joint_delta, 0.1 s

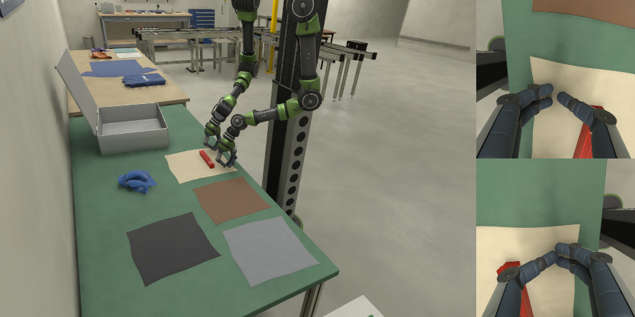R joints -37 -20 90 -34 -43 -123, 318 -92 17, -2 0 -100, -100 1 2, 0, tips 0 -5 138, 12 8 142, -12 7 142. L joints -35 -20 90 -33 -42 -126, 327 96 17, -2 0 -100, 100 0 -2, 5, tips 0 11 141, 12 -12 144, -12 -11 144. Torso joints 816. Base. Camera 907 1238 817, -42 -75 -51, -88 47 4

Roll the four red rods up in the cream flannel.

R505503499504501493509t500489506i500506504m500506504 L504503498503501495502t500502502i500498501m500498501
